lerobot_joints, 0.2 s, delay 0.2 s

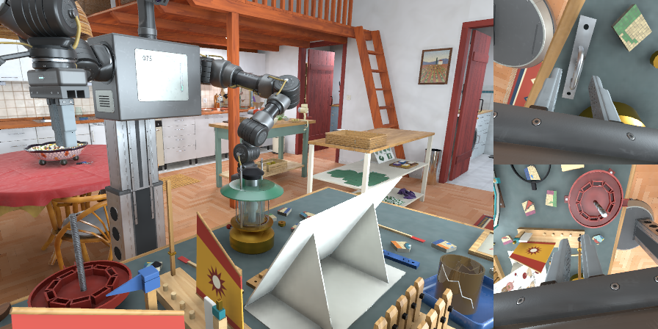R joints 132 56 -133 102 -78 21 34, 478 -448 401, 0 0 -100, -99 -10 0, 15. L joints 79 15 -125 106 -56 -20 95, 395 160 62, 0 0 -100, 99 12 0, 38. Torso joints 900. Base. Camera 1078 -662 490, -62 75 -24, 77 64 0
{"right_j1.pos": 132.1, "right_j2.pos": 55.7, "right_j3.pos": -133.4, "right_j4.pos": 101.9, "right_j5.pos": -78.1, "right_j6.pos": 21.0, "right_j7.pos": 33.8, "right_grip.pos": 14, "left_j1.pos": 79.2, "left_j2.pos": 15.1, "left_j3.pos": -125.4, "left_j4.pos": 106.2, "left_j5.pos": -56.2, "left_j6.pos": -19.9, "left_j7.pos": 95.2, "left_grip.pos": 34, "t1.pos": 899.7, "forward.pos": 0.0, "left.pos": 0.0, "turn_left.pos": 0.0}

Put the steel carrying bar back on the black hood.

{"right_j1.pos": 132.0, "right_j2.pos": 55.9, "right_j3.pos": -133.4, "right_j4.pos": 101.9, "right_j5.pos": -77.9, "right_j6.pos": 20.8, "right_j7.pos": 33.8, "right_grip.pos": 14, "left_j1.pos": 71.8, "left_j2.pos": 15.4, "left_j3.pos": -123.8, "left_j4.pos": 98.1, "left_j5.pos": -54.5, "left_j6.pos": -22.5, "left_j7.pos": 87.8, "left_grip.pos": 34, "t1.pos": 901.3, "forward.pos": -0.1, "left.pos": 0.0, "turn_left.pos": 0.0}
